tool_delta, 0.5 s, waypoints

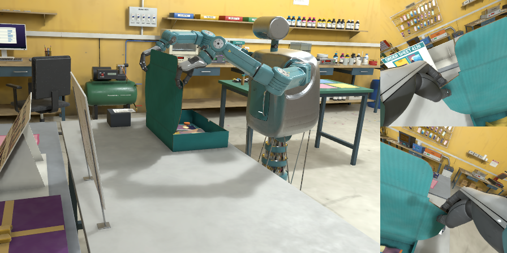R -216 259 2035, -4 93 -36, -98 -10 -16, 0, tips 15 40 124, 21 52 125, 5 54 125. L -27 257 1569, -28 93 23, 82 10 57, 0, tips 15 -38 124, 21 -50 125, 3 -52 126. Base. Camera 568, 1 27 96, 100 -5 0

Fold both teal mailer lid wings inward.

R502486498495497531500t501511496i500495498m500494497 L501513499505498469500t501488496i499508497m501505498 B500500500
